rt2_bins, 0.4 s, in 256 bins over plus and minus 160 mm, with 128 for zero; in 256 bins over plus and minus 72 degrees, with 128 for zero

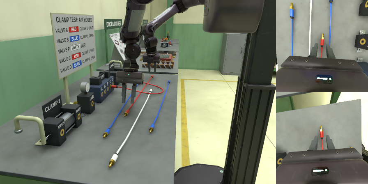R 410 -398 58, -2 -34 -94, -100 5 0, 28. L 440 191 58, 2 35 -94, 100 -5 0, 28. Base. Camera 241 1004 382, 18 -93 -32, -98 -19 0

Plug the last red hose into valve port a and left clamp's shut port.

0 129 121 103 128 128 127 191 129 136 102 128 128 128 191 128 128 128
